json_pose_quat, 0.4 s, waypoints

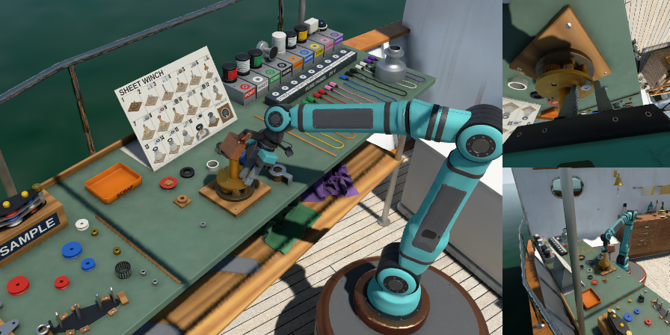R 442 356 90, 8 52 -85, -99 14 -1, 28. Base. Camera -597 1037 1168, 64 -43 -64, -56 -83 0
{"arm": {"position": [0.442, 0.356, 0.090], "rotation": [0.210, -0.632, 0.725, 0.178], "gripper": 0.028}, "base": [0.000, 0.000, 0.000]}

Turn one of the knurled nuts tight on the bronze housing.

{"arm": {"position": [0.443, 0.357, 0.089], "rotation": [0.185, -0.717, 0.640, 0.207], "gripper": 0.000}}
